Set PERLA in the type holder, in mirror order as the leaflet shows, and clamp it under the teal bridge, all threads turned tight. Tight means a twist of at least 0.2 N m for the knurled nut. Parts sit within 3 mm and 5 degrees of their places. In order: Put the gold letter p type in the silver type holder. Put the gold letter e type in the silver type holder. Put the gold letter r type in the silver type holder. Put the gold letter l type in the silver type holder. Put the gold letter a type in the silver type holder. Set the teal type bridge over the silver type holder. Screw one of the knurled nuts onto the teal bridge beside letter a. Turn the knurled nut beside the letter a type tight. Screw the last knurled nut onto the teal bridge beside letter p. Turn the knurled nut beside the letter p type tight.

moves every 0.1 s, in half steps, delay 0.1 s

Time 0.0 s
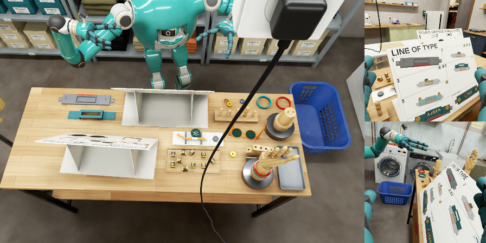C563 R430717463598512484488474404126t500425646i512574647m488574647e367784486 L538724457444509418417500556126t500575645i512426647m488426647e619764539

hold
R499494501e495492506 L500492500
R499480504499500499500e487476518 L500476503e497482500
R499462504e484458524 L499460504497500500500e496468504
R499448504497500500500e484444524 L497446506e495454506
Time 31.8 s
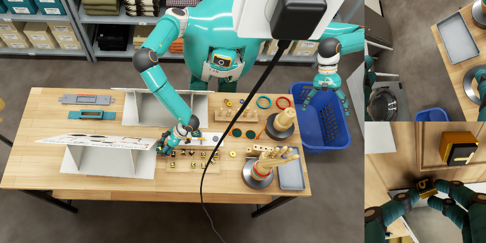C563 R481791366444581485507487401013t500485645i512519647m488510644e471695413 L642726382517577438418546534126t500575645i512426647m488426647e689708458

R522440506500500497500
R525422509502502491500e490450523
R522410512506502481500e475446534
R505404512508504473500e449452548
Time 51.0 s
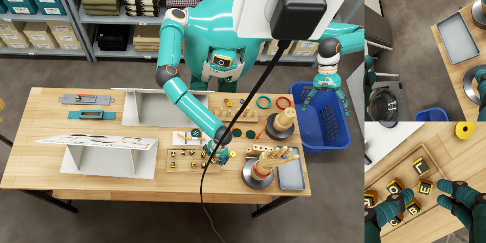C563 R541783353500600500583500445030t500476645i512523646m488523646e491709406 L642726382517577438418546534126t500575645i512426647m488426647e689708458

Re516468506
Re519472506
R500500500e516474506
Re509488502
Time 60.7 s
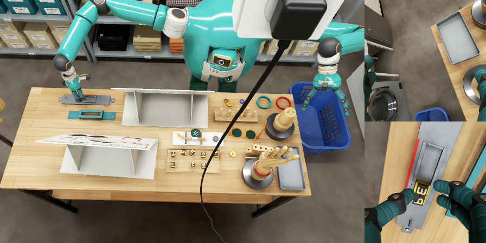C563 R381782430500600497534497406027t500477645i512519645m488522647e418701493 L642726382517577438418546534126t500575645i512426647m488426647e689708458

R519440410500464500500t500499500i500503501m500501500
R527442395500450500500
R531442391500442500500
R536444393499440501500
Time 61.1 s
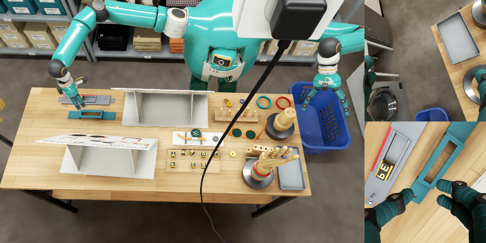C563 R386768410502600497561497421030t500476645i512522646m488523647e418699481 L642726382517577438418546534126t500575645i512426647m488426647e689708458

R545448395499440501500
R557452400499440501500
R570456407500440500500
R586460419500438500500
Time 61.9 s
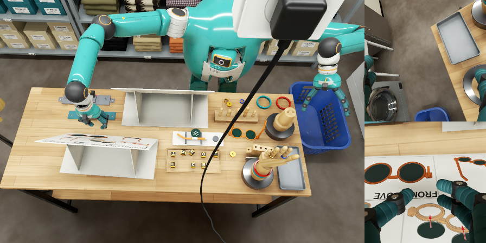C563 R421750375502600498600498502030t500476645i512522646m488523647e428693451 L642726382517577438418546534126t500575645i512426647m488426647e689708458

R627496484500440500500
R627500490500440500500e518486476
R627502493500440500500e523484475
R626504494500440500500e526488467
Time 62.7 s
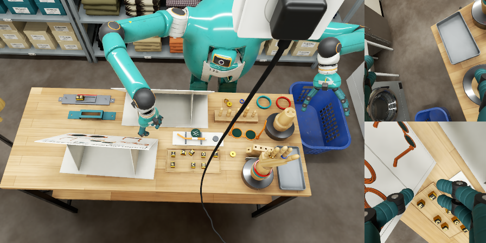C563 R477752371500600500558500581030t500476645i512522646m488523647e439689438 L642726382517577438418546534126t500575645i512426647m488426647e689708458

R615540482500470500500e560502441
R606556477499484499500e562516440
R593572474e559528443
R575574473e555534450
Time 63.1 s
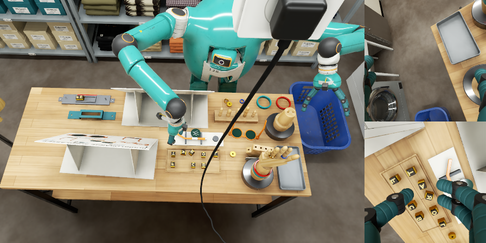C563 R502762367500600500541500591030t500476645i512522646m488523647e452691425 L642726382517577438418546534126t500575645i512426647m488426647e689708458

R558574477500500500500e549536458
R543562482
R529556488
R518536492499500499500
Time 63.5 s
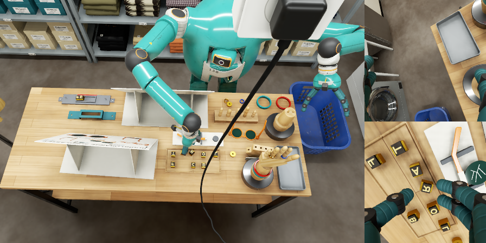C563 R514778362499600500541500591030t500476645i512522646m488523647e463698415 L642726382517577438418546534126t500575645i512426647m488426647e689708458

R508526497
R501514499
hold
hold
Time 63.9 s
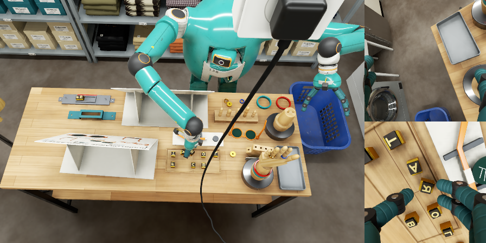C563 R516783361500600500541500591030t500476645i512522646m488523647e465702413 L642726382517577438418546534126t500575645i512426647m488426647e689708458

hold
R500506503
R500514503
R500524503
R501528501
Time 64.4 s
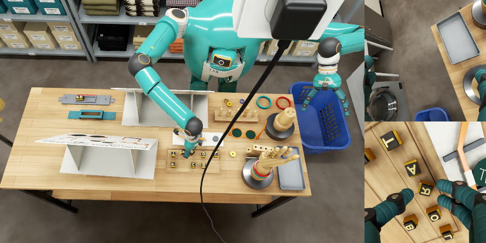C563 R516785362500600500541500591030t500476645i512522646m488523647e465703413 L642726382517577438418546534126t500575645i512426647m488426647e689708458

R500526500
R500522500
R500514500e505502497
R500508500
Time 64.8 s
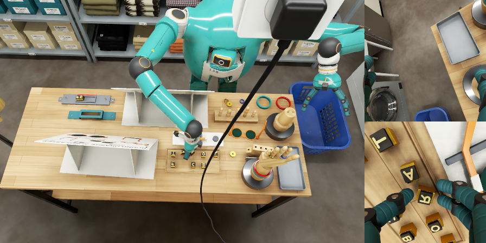C563 R516790362500600500541500591030t500476645i512522646m488523647e466706412 L642726382517577438418546534126t500575645i512426647m488426647e689708458

hold
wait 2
R500500500t500504500i500496500m500496500
Rt500505500i500495500m500495500
Rt500505500m500495500
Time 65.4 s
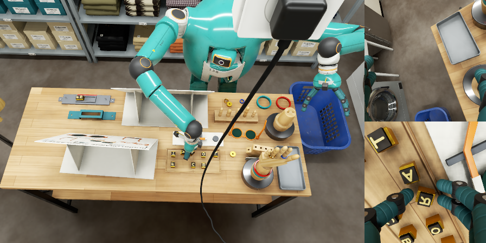C563 R516791362500600500541500591029t500477645i512522646m488523647e466706412 L642726382517577438418546534126t500575645i512426647m488426647e689708458

Rt500505500i500495500m500495500
Rt500501500i500499500m500499500
Rt500503499i500498499m500497499
R500498500t500506498i500497499m500495498
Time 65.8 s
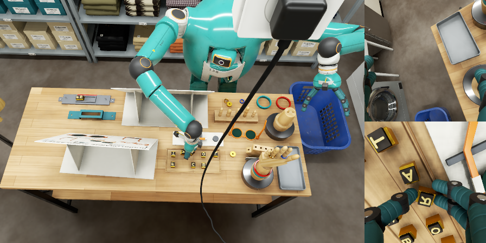C563 R516791362500600500541500591019t500481646i512517646m488519647e466706412 L642726382517577438418546534126t500575645i512426647m488426647e689708458

R500488500i500497499
R500472500t500506498i500497499m500494498
R493450502500502500500i500497499m500493498
R483432507500504500500
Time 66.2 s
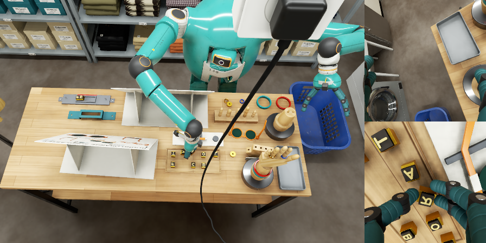C563 R516788362500600500541500591016t500483645i512514645m488519647e466704412 L642726382517577438418546534126t500575645i512426647m488426647e689708458

R465416515500512500500e468450530
R447410523500524500500e456442544
R432410525497534500500
R419418527497542500500
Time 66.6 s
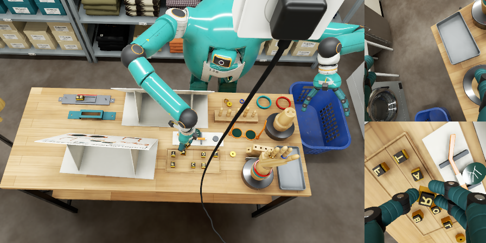C563 R508770365500600499550501586015t500483645i512512645m488519647e458694419 L642726382517577438418546534126t500575645i512426647m488426647e689708458

R409432524499546499500
R399446520499546499500
R390462515499546499500e445490561
R385472512496546499500e450492562
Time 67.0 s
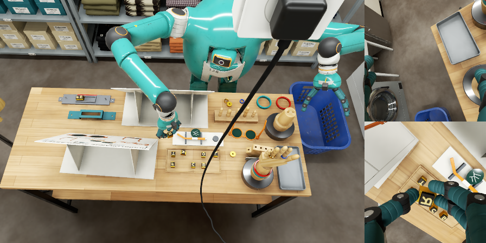C563 R488755370500600496576502565015t500483645i512512645m488519647e444688432 L642726382517577438418546534126t500575645i512426647m488426647e689708458

R384482509496546499500e456500555
R381490507497546497500e460508550
R381492504497546497500e467510543
R381492504497546497500e472510540
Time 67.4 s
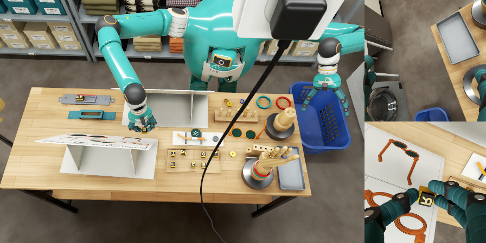C563 R462751372501600493594502534015t500483645i512512645m488519647e434688445 L642726382517577438418546534126t500575645i512426647m488426647e689708458

R381498507497546497500e475512534
R383498508497546497500
R385502512497546497500
R382506518497546497500
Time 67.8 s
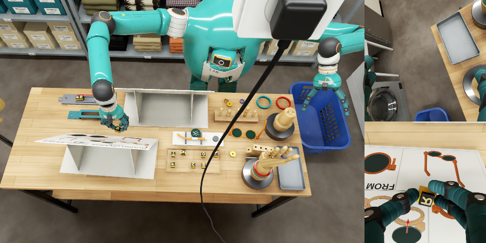C563 R436750373501600491600499499015t500483645i512512645m488519647e428691453 L642726382517577438418546534126t500575645i512426647m488426647e689708458

R385512526496546496500
R389518537496544496500
R400526552496544496500
R410532567496546496500
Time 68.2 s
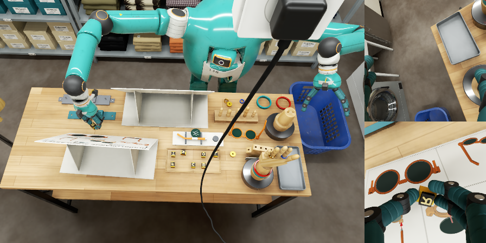C563 R410752378501599488593495465015t500483645i512512645m488519647e424695459 L642726382517577438418546534126t500575645i512426647m488426647e689708458

R428538581497546495500
R443542594497546495500
R458546602497546495500
R470548605495546493500
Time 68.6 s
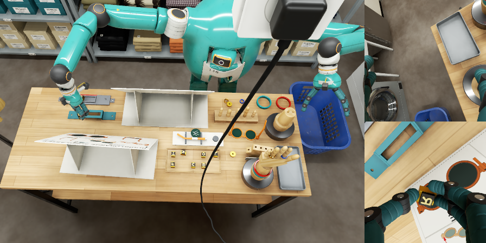C563 R393761395500599485575490435015t500483645i512512645m488519647e419698474 L642726382517577438418546534126t500575645i512426647m488426647e689708458

R480548606497544492500e496520598
R485550604497544492500
R491550591497540492500
R493550583498534493500
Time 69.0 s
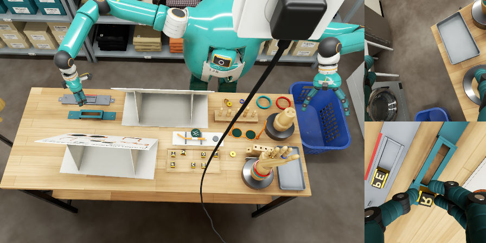C563 R388771418500598482548484414015t500483645i512512645m488519647e418702497 L642726382517577438418546534126t500575645i512426647m488426647e689708458

R496548558498522496500
R496546534500512497500
R498538517
R499526507
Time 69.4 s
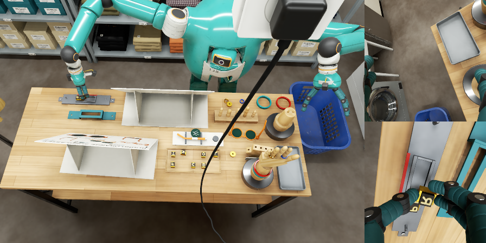C563 R386783432500598481530481406015t500483645i512512645m488519647e420703507 L642726382517577438418546534126t500575645i512426647m488426647e689708458

R500514503
hold
hold
hold
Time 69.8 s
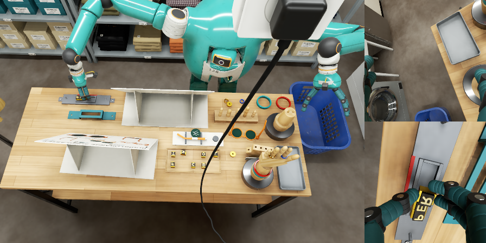C563 R386786433500598481530482406015t500483645i512512645m488519647e420704506 L642726382517577438418546534126t500575645i512426647m488426647e689708458

R500500500499498501500e500508506
R500504503496496504500
R500508503495496506500
R500508503
R501506501501500501500
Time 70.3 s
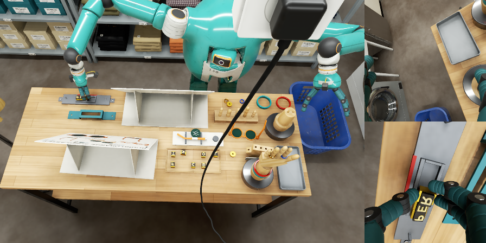C563 R386787433498598479532480407015t500483645i512512645m488519647e420705508 L642726382517577438418546534126t500575645i512426647m488426647e689708458

R500504503503500500500
R500502500508500500500
R500502497517500499500
R498504496521500500500t500504499m500491497
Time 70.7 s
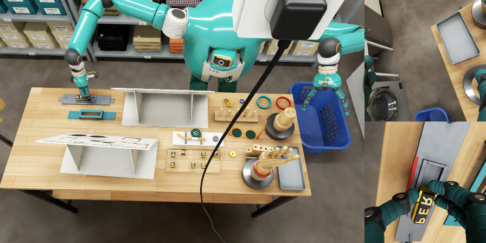C563 R386788433498598481533483407015t500484645i512512645m488519647e420704507 L642726382517577438418546534126t500575645i512426647m488426647e689708458

R498506496521500500500
R498504496517500499500
R496504499
R494502500
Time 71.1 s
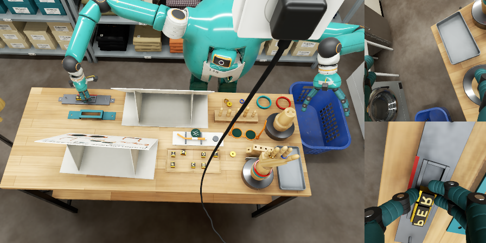C563 R386789433498600496533497406015t500483645i512512645m488519647e418702497 L642726382517577438418546534126t500575645i512426647m488426647e689708458

Rm500493498
hold
hold
R500500500t500502499m500496499
R499498499t500501500m500499500
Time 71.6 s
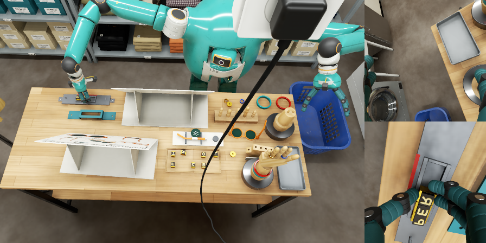C563 R385790433498600496533497406015t500483645i512512645m488518647e418702496 L642726382517577438418546534126t500575645i512426647m488426647e689708458

Rt500498500i500502500m500502500
R501496499t500497500i500503500m500503500
R501486499t500496500i500505501m500504500
R501472496t500495500i500507501m500504500
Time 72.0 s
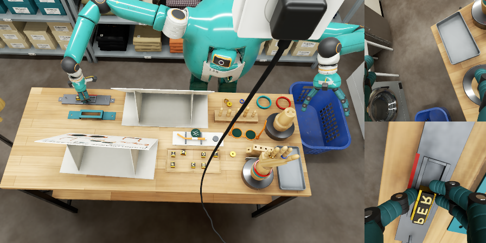C563 R385789432498600497533497406020t500481645i512514645m488521647e418702496 L642726382517577438418546534126t500575645i512426647m488426647e689708458

R502456486i500507501m500501500
R502444467i500506501
R505438437
R511440410t500499500
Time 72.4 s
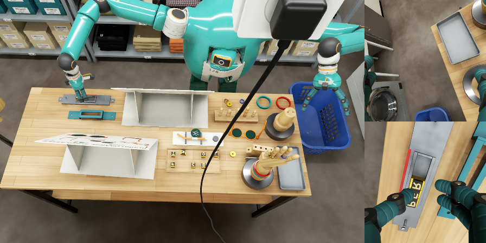C563 R386778427498600496532497405029t500477646i512521646m488523647e418701496 L642726382517577438418546534126t500575645i512426647m488426647e689708458

R515442396501502499500
R519442391
R525444391501502501500
R535446392e524482401
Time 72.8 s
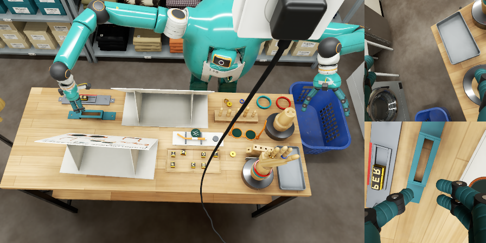C563 R390765404499600497531497405030t500476646i512522646m488523647e418699478 L642726382517577438418546534126t500575645i512426647m488426647e689708458

R550450399500502500500e527478406
R564452407
R582462420500502500500
R598470435
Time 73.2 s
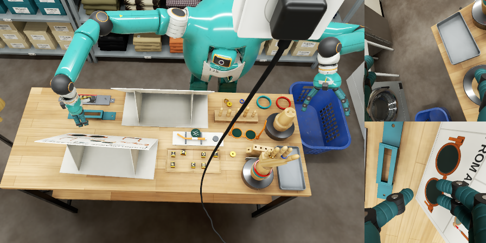C563 R403754383499600497530498405030t500476646i512522646m488523647e424695458 L642726382517577438418546534126t500575645i512426647m488426647e689708458

R611476451
R619484466500502500500e518478476
R621490479501502499500
R622496486
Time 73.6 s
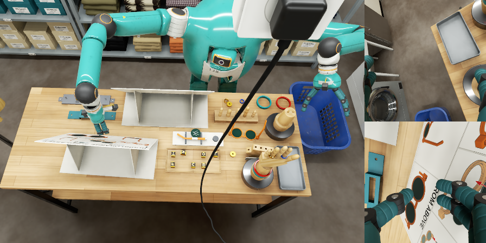C563 R428750373499600498529498404030t500476646i512522646m488523647e429691450 L642726382517577438418546534126t500575645i512426647m488426647e689708458

R624500490501502499500
R624502493e523484475
R624504496e529482467
R624506496501502499500e533486463
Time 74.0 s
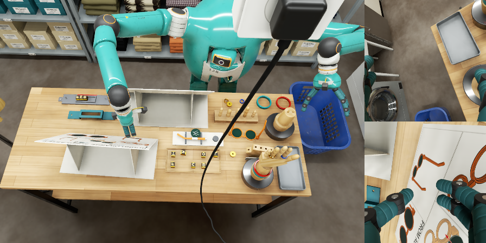C563 R455750372499600498528499404030t500476646i512522646m488523647e434688445 L642726382517577438418546534126t500575645i512426647m488426647e689708458

R626506494e541484457
R624512493e548486452
R623514492501502499500e554490449
R623516489e561492447
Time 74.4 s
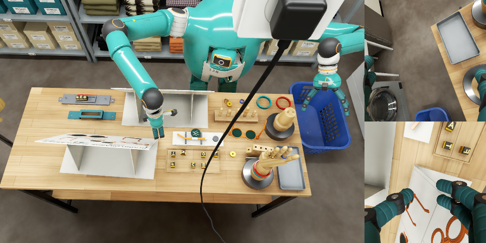C563 R483752371499600499527499404030t500476646i512522646m488523647e443685436 L642726382517577438418546534126t500575645i512426647m488426647e689708458

R621526488e566500444
R618528485e573504445
R616538481e579512445
R613546478e583522446
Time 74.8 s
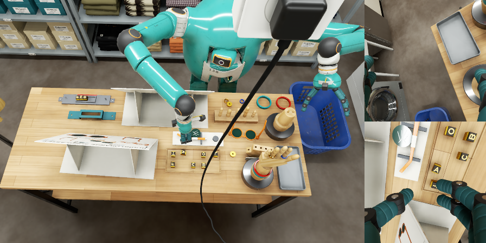C563 R510757368499600499526500404030t500476646i512522646m488523647e458684424 L642725382517577438418546534126t500575645i512426647m488426647e689708458

R606558477501502499500e585534447
R599556473e585536456
R585560477e579540463
R574556480
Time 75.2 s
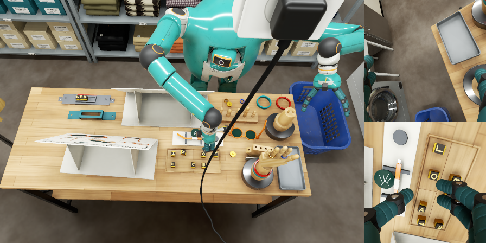C563 R533770363500600501525501403030t500476646i512522646m488523647e478691413 L642726382517577438418546534126t500575645i512426647m488426647e689708458

R557552484
R540544488
R524534492
R511524497
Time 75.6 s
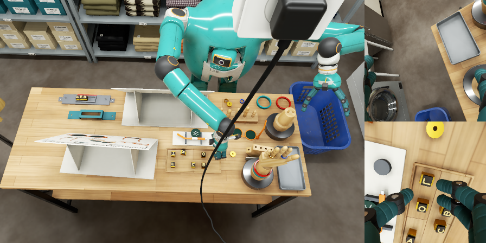C563 R545781360500600501526501403030t500476646i512522646m488523647e490699408 L642726382517577438418546534126t500575645i512426647m488426647e689708458

R503512500
hold
hold
R500506500
R501514501
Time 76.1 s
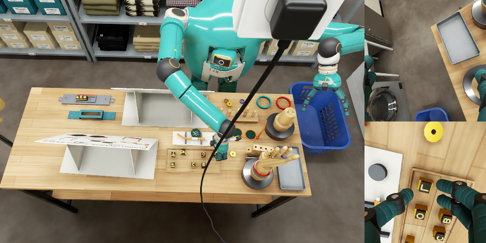C563 R545783360500600500526500403030t500476646i512522646m488523647e492701407 L642726382517577438418546534126t500575645i512426647m488426647e689708458

R503524503
R504526501
R503524500
R500520500
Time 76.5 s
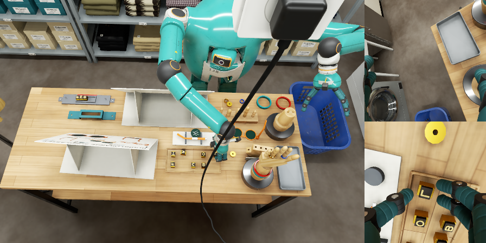C563 R546787360500600500526500403030t500476646i512522646m488523647e493704406 L642726382517577438418546534126t500575645i512426647m488426647e689708458

R500514500
R500510500
hold
hold
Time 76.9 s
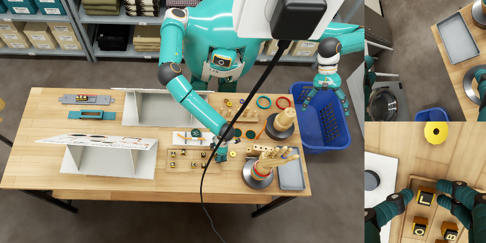C563 R546791360500600500526500403030t500476646i512522646m488523647e493706406 L642726382517577438418546534126t500575645i512426647m488426647e689708458

hold
Rt500505500i500496501m500494500
hold
Rt500505500i500495500m500494500
Rt500505500i500495500m500495500
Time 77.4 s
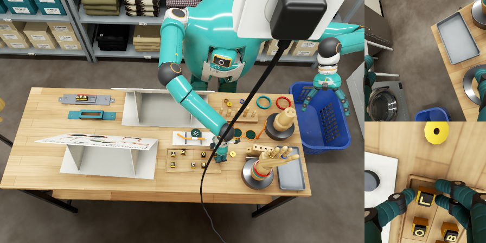C563 R546791360500600500526500403024t500479646i512520647m488519647e493706406 L642726382517577438418546534126t500575645i512426647m488426647e689708458

Rt500503499i500497499m500497499
Rt500506498i500496499m500495498
R500494500i500497498m500494497e504488501
R500480500t500507498i500496499m500492498
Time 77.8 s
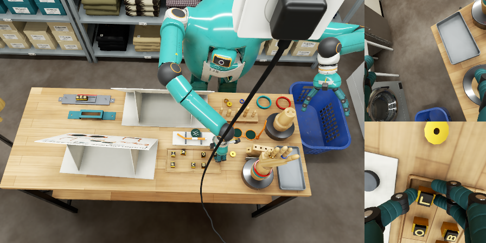C563 R546791360500600500526500403018t500482646i512515646m488518647e493706406 L642726382517577438418546534126t500575645i512426647m488426647e689708458

R494462500499500501500i500497499
R486444504t500506498m500492498
R467430510m500491497
R440426519t500505498
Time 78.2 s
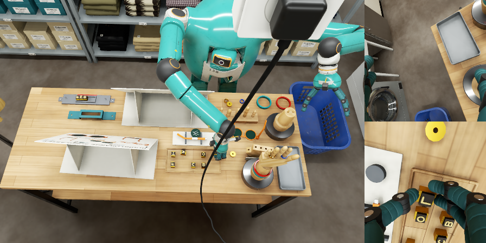C563 R545783360500600499526499403015t500483645i512512645m488518648e491700407 L642726382517577438418546534126t500575645i512426647m488426647e689708458

R418426523499500499500e418442534
R408432525497498500500e415446542
R404438527e415458547
R401444524499500501500e416468551
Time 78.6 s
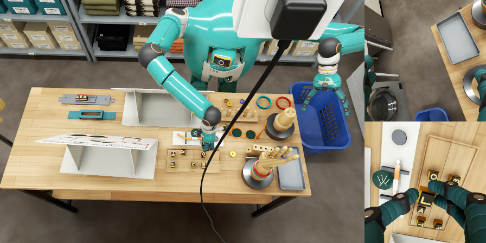C563 R528767365500600497526497403015t500483645i512512645m488518647e474688414 L642726382517577438418546534126t500575645i512426647m488426647e689708458

R396448520e418474556
R392462519499500501500e422486554
R386468516e423492560
R386472513497498500500e430500558
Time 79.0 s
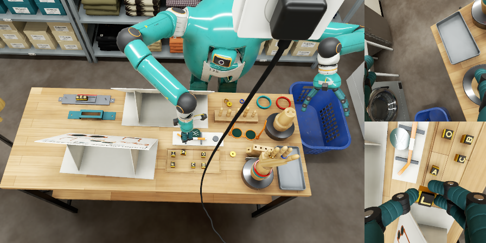C563 R505756369500600496526496404015t500483645i512512645m488518647e456683426 L642726382517577438418546534126t500575645i512426647m488426647e689708458

R386478511497498500500e435506557
R384486509e444510554
R384488507499500501500e451512552
R383490505496500502500e456514549
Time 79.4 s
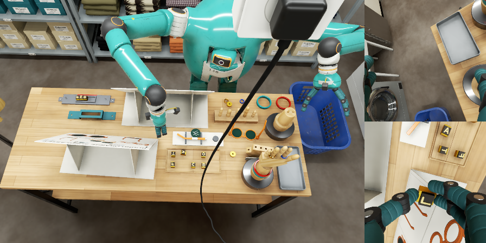C563 R479751372500600494527494404015t500483645i512512645m488518647e441684439 L642726382517577438418546534126t500575645i512426647m488426647e689708458

R381492504e462514546
R383496505499498501500e468516539
R383496505496498502500e472514537
R383494505
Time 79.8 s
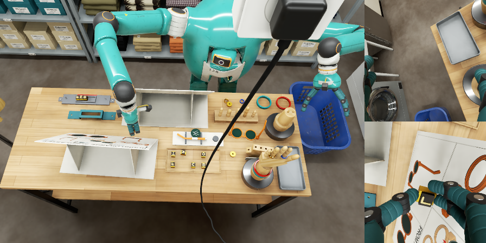C563 R453750372500600492528492404015t500483645i512512645m488518647e432688449 L642726382517577438418546534126t500575645i512426647m488426647e689708458

R383500508496500502500
R383506514
R385508521496500502500
R387514530
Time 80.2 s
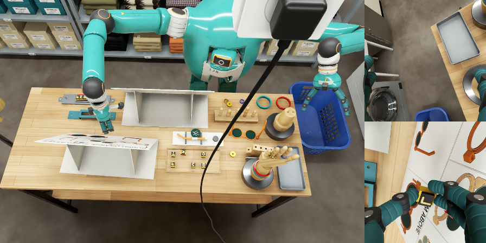C563 R427750374499599489528490405015t500483645i512512645m488518647e427691455 L642726382517577438418546534126t500575645i512426647m488426647e689708458

R393520544496500502500
R406528558
R421536574496500502500
R440542588
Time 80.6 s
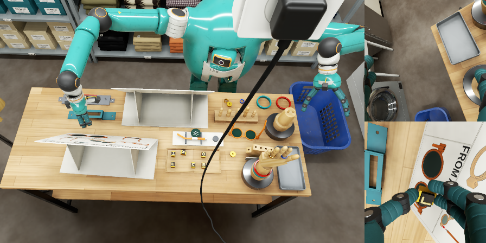C563 R403754383499599487528487405015t500483645i512512645m488518647e422695464 L642726382517577438418546534126t500575645i512426647m488426647e689708458

R457546599499498501500
R472548604497498500500
R486548606497500500500e493524607
R495550605497500500500
